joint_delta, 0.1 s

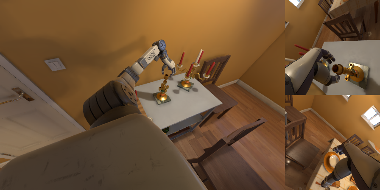R joints 56 79 -29 116 -104 87 -148, 488 -390 1321, 0 0 -100, 100 0 0, 96, tips 15 -12 123, 21 106 124, 4 106 125, -13 107 122, -28 104 102. L joints 29 54 5 60 75 -89 -72, 520 586 1086, 1 7 -100, -69 73 4, 46, tips 15 -16 125, 24 -77 126, 6 -77 125, -10 -40 66, -21 -39 60. Torso joints 893. Base. Head 66 50. Camera 82 71 1600, 26 59 -77, 92 -40 0

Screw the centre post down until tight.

R501499500499499501500500 L423508520627445564600500t500500500i500501500m500500500l501501499 B500500500 E500500
